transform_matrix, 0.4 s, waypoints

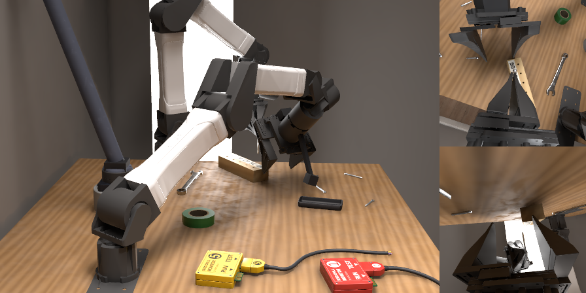R 335 201 33, -40 63 -67, -84 -54 -1, 74. L 284 260 106, 14 -68 -72, -98 -20 0, 3. Camera 265 -1215 458, -5 97 -26, 100 5 0
right matrix: 0.370 -0.839 -0.398 0.335 -0.555 -0.543 0.630 0.201 -0.745 -0.012 -0.667 0.033; gripper: 0.074
left matrix: 0.143 -0.979 0.142 0.284 -0.706 -0.201 -0.679 0.260 0.694 -0.003 -0.720 0.106; gripper: 0.003

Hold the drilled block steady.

right matrix: 0.415 -0.824 -0.387 0.311 -0.626 -0.567 0.535 0.180 -0.660 0.020 -0.751 0.023
left matrix: 0.197 -0.959 0.205 0.259 -0.695 -0.284 -0.661 0.259 0.692 -0.013 -0.722 0.106; gripper: 0.000
